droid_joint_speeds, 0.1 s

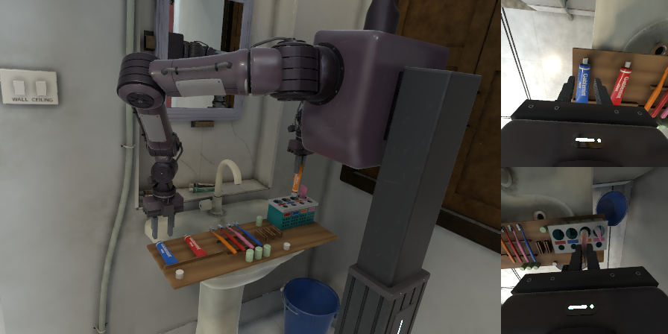R joints 86 51 -103 107 -74 -8 -34, 439 -221 221, 1 0 -100, -3 -100 0, 9. L joints 78 52 -121 87 -49 -6 -57, 439 327 75, 0 0 -100, -3 -100 0, 37. Torso joints 831. Base. Camera -432 693 623, 75 -58 -31, -58 -81 11

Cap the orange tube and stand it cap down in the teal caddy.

[-0.03, -0.10, -0.01, -0.14, -0.04, 0.06, -0.03, 0.93, -0.10, -0.06, -0.01, -0.09, 0.08, -0.01, -0.02, 0.67, -0.001, 0.000, 0.000, 0.00]
